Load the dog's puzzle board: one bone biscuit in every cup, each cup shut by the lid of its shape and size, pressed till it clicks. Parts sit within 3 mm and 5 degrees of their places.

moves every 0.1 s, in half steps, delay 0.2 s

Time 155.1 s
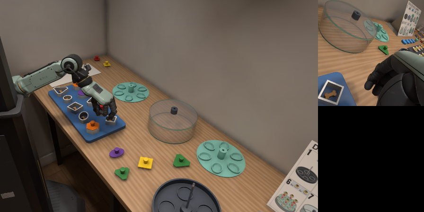C535 R454673465500600500596500471034t519530648i531583650m508583650r487548580e344648460

B465500490
B456501487
B449501484
B446501485
B446501486
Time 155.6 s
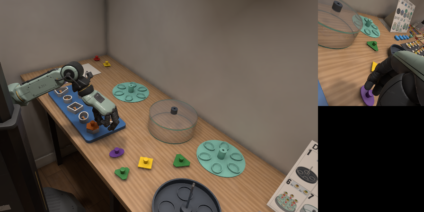C535 R460673444500600500595500467034t519530648i531583650m508583650r487548580e349648446

B448501486
B454501487
B463500490
B474500493
R497500506 B486500495
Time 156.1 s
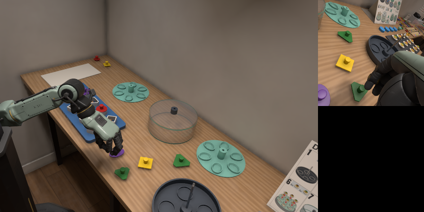C535 R468673411500600500593500462034t519530648i531583650m508583650r487548580e357648419

hold
hold
hold
hold
hold
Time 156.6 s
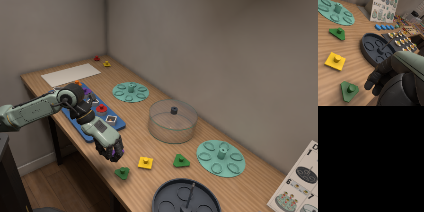C535 R469673406500600500592500462034t519530648i531583650m508583650r487548580e359648412

hold
hold
hold
R511508500
R525520500
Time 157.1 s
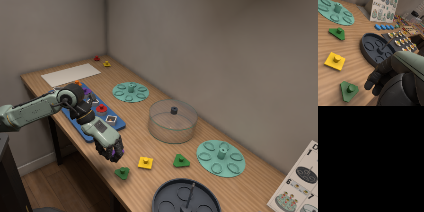C535 R469673406500600500592500462034t519530648i531583650m508583650r487548580e359648412

R542536503
R554548506
R549552505
R537548503
R518538502
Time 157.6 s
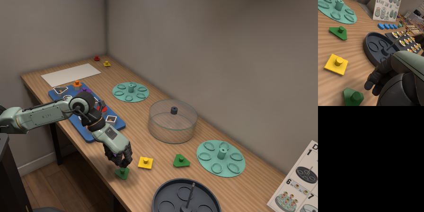C535 R478681406500600500592500461034t519530648i531583650m508583650r487548580e365648412

R506526500
R500514500
hold
hold
hold
